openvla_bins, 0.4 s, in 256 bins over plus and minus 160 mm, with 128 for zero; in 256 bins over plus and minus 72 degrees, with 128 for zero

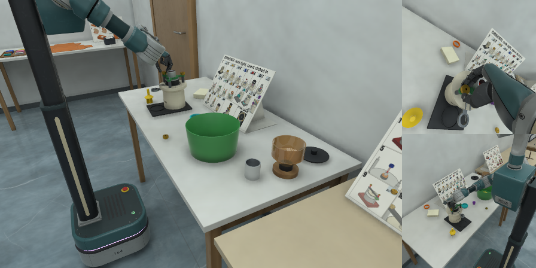R -204 -350 1457, 4 89 46, 99 -10 12, 22, tips 16 28 124, 24 66 126, 7 65 126, -10 43 56, -22 42 51. Base. Camera 1333, -4 -88 -48

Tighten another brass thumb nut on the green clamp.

128 124 125 127 94 110 80 128 126 128 128 130 128 127 133 127 128 126 133 128 127 131 128 128 128
